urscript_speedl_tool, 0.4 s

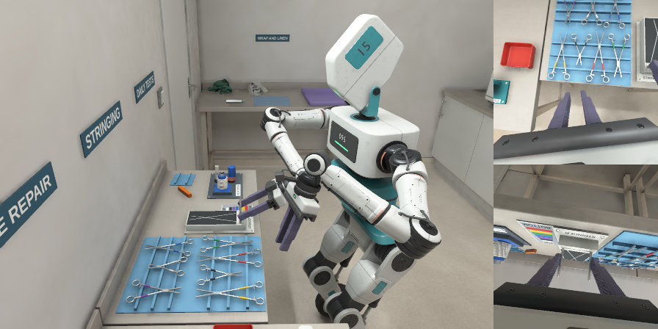R -19 715 1112, -87 50 -1, 1 0 -100, 76. L 102 648 836, -32 94 -8, -24 0 97, 26. Base. Camera 778, 0 43 90, 100 0 0

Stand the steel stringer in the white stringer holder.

speedl(in_tool([0.004, 0.000, 0.003, 0.00, 0.00, 0.00]), a=5) # right
rq_move(51) # right
speedl(in_tool([0.000, 0.000, 0.000, 0.00, 0.00, 0.00]), a=5) # left
rq_move(203) # left
set_base([0.000, 0.000, 0.000])
